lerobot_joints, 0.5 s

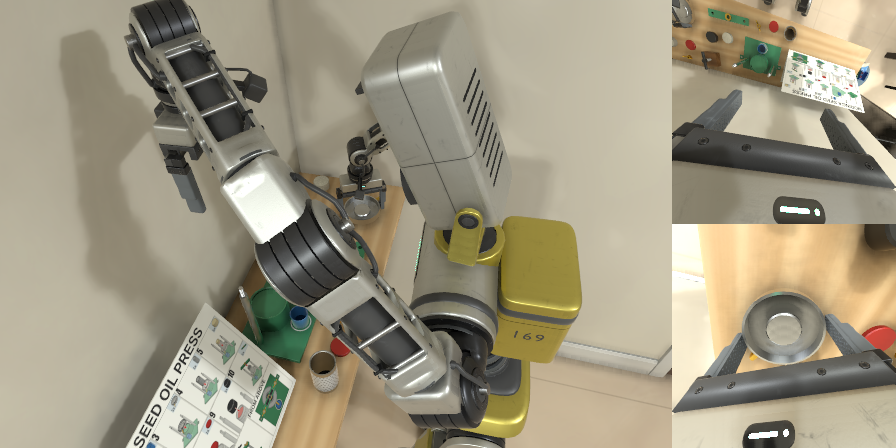R joints 87 85 -124 102 -99 54 -94, 317 -459 26, 0 0 -100, 91 40 0, 108. L joints 150 4 -119 49 149 -115 43, 399 59 603, 0 0 -100, 0 100 0, 110. Torso joints 466. Base. Camera 79 511 1049, 21 -64 -74, -97 -24 -7
{"right_j1.pos": 86.7, "right_j2.pos": 85.0, "right_j3.pos": -123.7, "right_j4.pos": 101.5, "right_j5.pos": -99.1, "right_j6.pos": 53.9, "right_j7.pos": -94.2, "right_grip.pos": 98, "left_j1.pos": 150.2, "left_j2.pos": 3.8, "left_j3.pos": -118.9, "left_j4.pos": 49.0, "left_j5.pos": 149.2, "left_j6.pos": -115.1, "left_j7.pos": 42.9, "left_grip.pos": 100, "t1.pos": 466.2, "forward.pos": 0.0, "left.pos": 0.0, "turn_left.pos": 0.0}

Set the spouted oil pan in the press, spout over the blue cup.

{"right_j1.pos": 87.6, "right_j2.pos": 86.0, "right_j3.pos": -122.7, "right_j4.pos": 102.7, "right_j5.pos": -99.1, "right_j6.pos": 55.9, "right_j7.pos": -94.2, "right_grip.pos": 83, "left_j1.pos": 150.2, "left_j2.pos": 3.9, "left_j3.pos": -118.9, "left_j4.pos": 49.1, "left_j5.pos": 149.2, "left_j6.pos": -115.1, "left_j7.pos": 42.9, "left_grip.pos": 100, "t1.pos": 466.2, "forward.pos": -0.2, "left.pos": 0.0, "turn_left.pos": 0.0}
